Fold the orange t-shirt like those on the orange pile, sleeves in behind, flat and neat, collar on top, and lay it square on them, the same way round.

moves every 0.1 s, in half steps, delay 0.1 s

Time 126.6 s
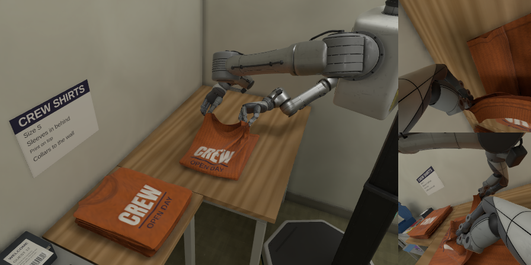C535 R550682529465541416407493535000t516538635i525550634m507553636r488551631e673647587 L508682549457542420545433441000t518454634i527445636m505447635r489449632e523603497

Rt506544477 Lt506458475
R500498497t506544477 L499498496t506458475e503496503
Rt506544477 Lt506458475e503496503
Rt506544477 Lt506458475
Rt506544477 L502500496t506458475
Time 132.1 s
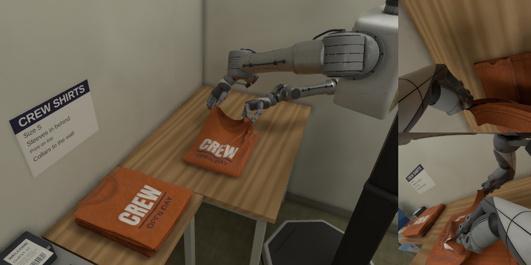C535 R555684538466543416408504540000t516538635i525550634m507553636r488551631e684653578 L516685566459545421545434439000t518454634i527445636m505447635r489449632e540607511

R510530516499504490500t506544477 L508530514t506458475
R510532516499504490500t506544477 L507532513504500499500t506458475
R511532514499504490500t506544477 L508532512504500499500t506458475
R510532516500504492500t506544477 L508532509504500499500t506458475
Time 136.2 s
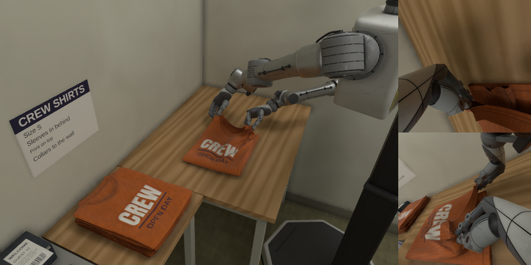C535 R559699546467545417412517545000t517541634i527552635m507556635r488557632e685652579 L519700572460551424543437435000t518454633i526443637m507445634r489443632e558617516

R504496504506500497500t497482502i498520500m500515500r500509499 L503494500507502496500t496522502i499482499m500485501r500491499
R506496506507500496500t499492501i499508500m500507500r500506499 L503494503509500497500t498509501i499490500m500493501r500495499e483488497
R507496507510500496500t500499500i500501500m500503500 L501492504510500496500t500502500i500498500r500498500
R507494507510500496500 L503492506509500495500i500501500r500499500
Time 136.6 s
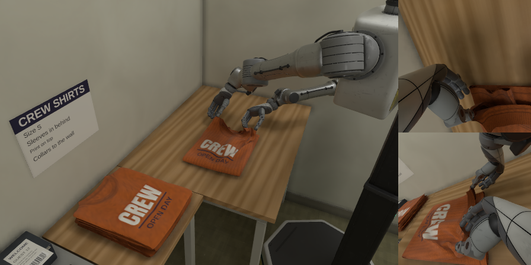C535 R560698547468550419413517546034t514525634i524577635m506575635r488574631e686652579 L519700574460555427541439432034t514475635i525424635m507425635r489425631e552615514

R507492507510500496500 L504492504510500493500t500499500
R507492507511500495500 L504492504513500493500t500499500
R507492507516500493500 L500490506517500492500
R507490507520500492500 L501488507520500492500
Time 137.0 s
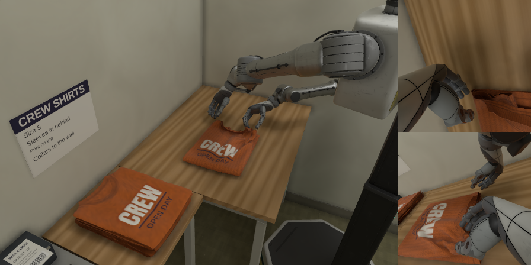C535 R562697550470558424413516547032t515527634i525575636m506575635r488576631e688653578 L520699576463564433538444426033t515474634i525425635m507425636r489424631e544612511

R508488509521500491500 L501486507521500491500
R510486510520500489500 L503484509520498489500
R510484510520500489500 L503482509520498489500
R510484510520500492500 L503482509521500491500
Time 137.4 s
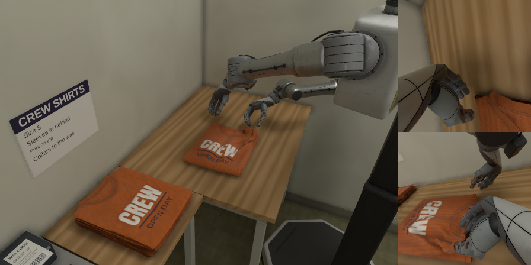C535 R564696553474571434415515550032t515527634i525575636m506575635r488576631e688653578 L520697579468575443535453419032t515474634i525425635m507425636r489424631e535610505

R510484510520500492500 L500482508520500492500
R510482510521498491500 L501480510519500491500
R508480512521498491500 L501478510520500489500
R510482513519500491500 L500478511520500489500
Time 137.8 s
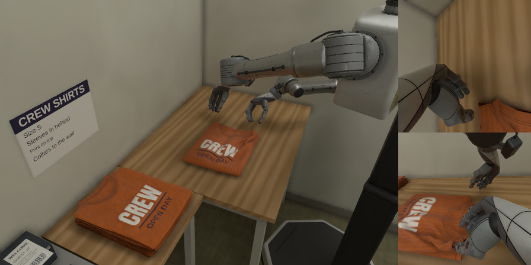C535 R566693557479581446415513552032t515527634i525575636m506575635r488576631e687652579 L521693582473585455532463412032t515474634i525425635m507425636r489424631e528609499

R510482510517500492500 L501480510517500492500e482492484
R508484509516500493500 L503482509516500493500
R507488507511500495500 L501486507511500495500
R506492506507500496500 L500490503507500496500
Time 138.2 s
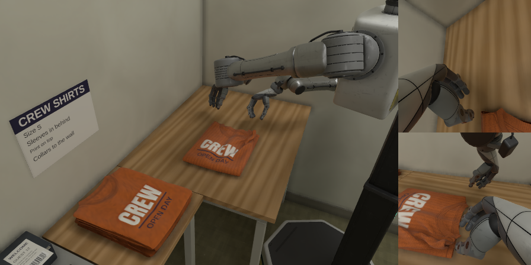C535 R568690560484588456416511553032t515527634i525575636m506575635r488576631e686651581 L521690586478591466530473408032t515474634i525425635m507425636r489424631e524608496

hold
hold
hold
R500496494504498499500t500497500i500503500m500502500r500502500 L500498494504502499500t500503500i500498500m500497500r500497500
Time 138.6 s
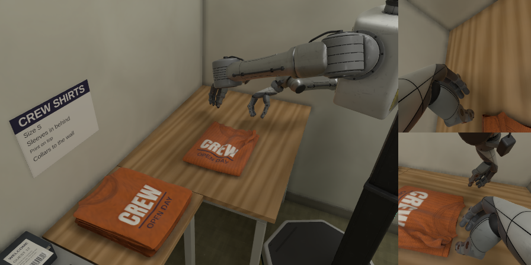C535 R569689561485589458416511554032t515527634i525575636m506575635r488576631e686650582 L521689586479592468529474408032t515474634i525425635m507425636r489424631e524608495

R497496491507498499500t499494500i500506500m500506500r500506500 L499498490507504496500t499506500i500494500m500494500r500494500
R495498489509498497500t499491500i500508500m500508500r500508500 L498498483509506495500t499509500i500491500m500491500r500491500
R493498487511498497500 L495498480510510493500t498510500i500489500m500490500r500490500
R492498483514498497500 L495498477513514490500t499508500m500492500r500492500
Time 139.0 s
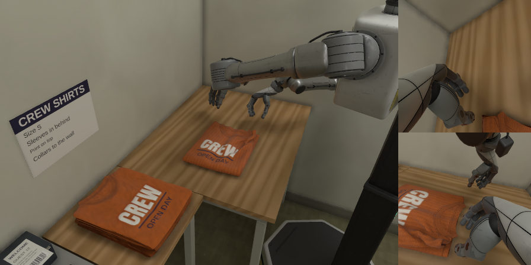C535 R568689559487592462416510553046t513520634i525582636m506582635r488583631e683651581 L521689584481594473525478406047t513481634i525417635m507417636r489417631e520609489

R491500479517496498500m500501500 L492496472516514488500
R488500476518496496500 L494498467519514488500
R486500474518496496500 L492498469519516488500
R486500474518496496500 L492498469519516488500
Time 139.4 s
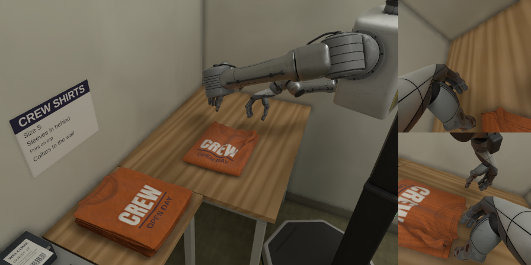C535 R566689556489596473415505552050t513517634i525584636m506584635r488584631e677653578 L520689580486598486513488402059t512487634i525412635m507411636r489411631e513610476

R486502474520496495500 L494498470517516489500
R486502474520496495500 L494500470517516489500
R485502473518496496500 L494500470517516486500
R485502470518496496500 L492498472517516486500
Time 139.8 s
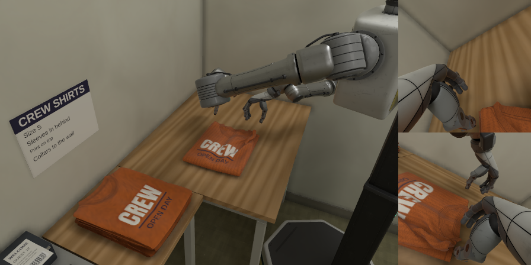C535 R563690551493599487413501550050t513517634i525584636m506584635r488584631e670655575 L518689574493600500501501400059t512487634i525412635m507411636r489411631e509612464

R485504470518496496500e458504488 L492500472516516488500
R485506470517496498500e459502489 L495502472507520493500
R485506473514496497500 L496502473499522499500e479440509
R487512471510496499500 L498502477494524500500e481428526
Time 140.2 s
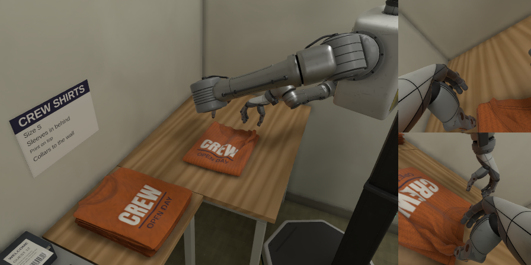C535 R559691545496600500412497547050t513517634i525584636m506584635r488584631e662656572 L517690569501600509487509401059t512487634i525412635m507411636r489411631e505606459

R485518470504494502500 L496506476493524501500e486428538
R484524469501494501500 L498508474493524501500e490422545
R482528467 L498508474491522503500e497418558
R485528470500496503500 L498506477491520503500e503430555
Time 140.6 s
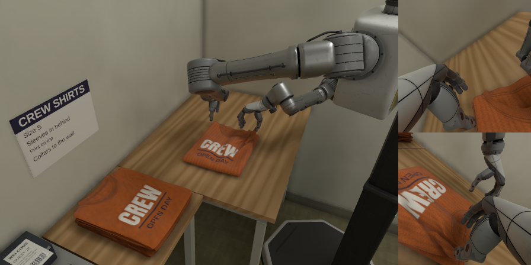C535 R555696539496600503410495544050t513517634i525584636m506584635r488584631e657658567 L515692563501600505470505405059t512487634i525412635m507411636r489411631e503591466

R488524476500496503500 L499504482494516503500e506450544
R493520481 L505502485496512501500e505480526
R495512486499498501500 L506500489496508501500e501508501
R497506491 L507500493497506500500e501516499
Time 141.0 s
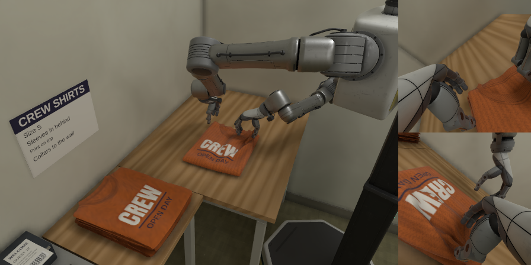C535 R553701534495600503409494542050t513517634i525584636m506584635r488584631e656659564 L514693560500600502460501408059t512487634i525412635m507411636r489411631e503584471

L504500496e501512499
Le501508501
hold
hold
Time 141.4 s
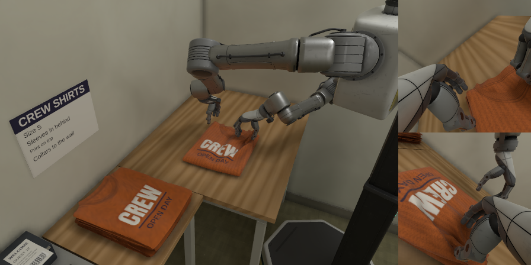C535 R552702534495600503409494542050t513517634i525584636m506584635r488584631e656659564 L514693559500600501458501409059t512487634i525412635m507411636r489411631e503585471

hold
R503498500 L506498497
L507498499
hold
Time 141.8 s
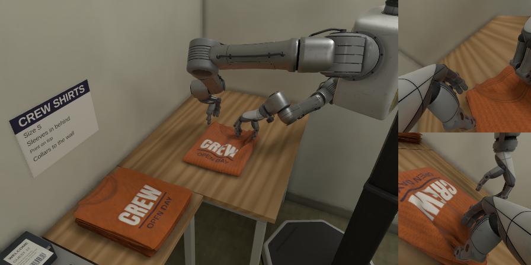C535 R552702534495600503409494542050t513517634i525584636m506584635r488584631e656659564 L515693559500600501458501409059t512487634i525412635m507411636r489411631e503585471

R503498500
hold
hold
R501508501
R500516503
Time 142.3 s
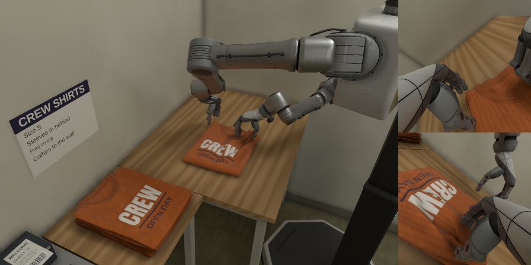C535 R552702534495600503409494542050t513517634i525584636m506584635r488584631e656659564 L515693559500600501458501409059t512487634i525412635m507411636r489411631e503585471

R500520503
R500522503
R500522503
R500518503
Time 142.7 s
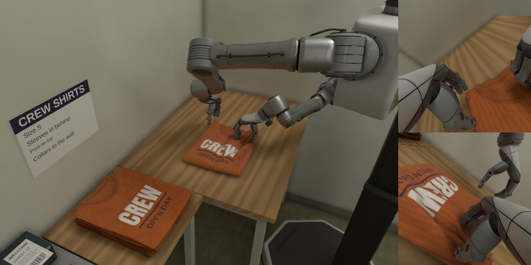C535 R552707535495600503409494542050t513517634i525584636m506584635r488584631e657660563 L515693559500600501458501409059t512487634i525412635m507411636r489411631e503585471

R501512501
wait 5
Ri499501500
hold
R501500501m500501500
hold
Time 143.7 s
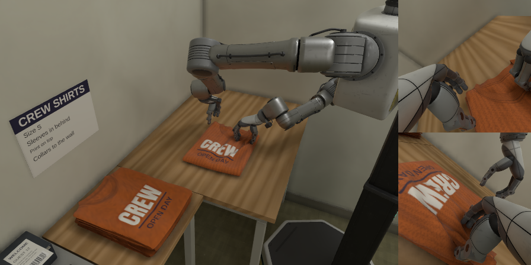C535 R552709535495600503409494542051t513517634i524584636m507584635r488584631e657660563 L515693559500600501458501409059t512487634i525412635m507411636r489411631e503585471

R503500500
R503502500i501500499
hold
Rt500501499m500499500
R501500499
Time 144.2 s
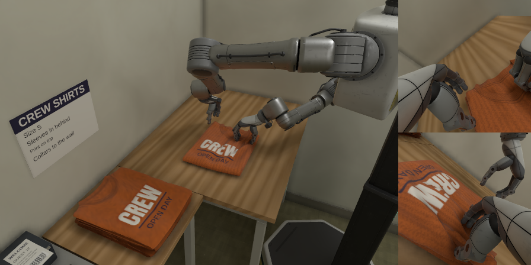C535 R552709535495600503409494542050t513518634i525585635m507584635r488584631e657660563 L515693559500600501458501409059t512487634i525412635m507411636r489411631e503585471

Ri500499501
hold
R503500500t500500501
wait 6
R501502499
hold
